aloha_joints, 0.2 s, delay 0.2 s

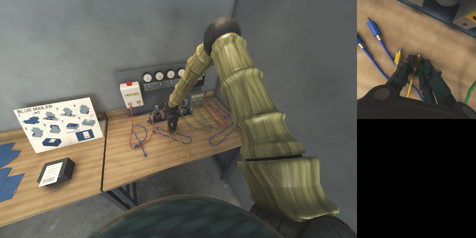R joints 118 9 14 96 -43 -24 31, 784 -173 24, 8 1 -100, 13 -99 0, 25. Torso joints 757. Base. Head -17 44. Camera 129 -25 760, 69 -21 -69, -29 -96 0
[2.057, 0.161, 0.252, 1.674, -0.757, -0.424, 0.534, 0.22, 0.757, 0.000, 0.000, 0.000, -0.295, 0.767]

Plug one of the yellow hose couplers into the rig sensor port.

[2.050, 0.156, 0.248, 1.672, -0.758, -0.416, 0.536, 0.22, 0.757, 0.000, 0.000, 0.000, -0.294, 0.767]
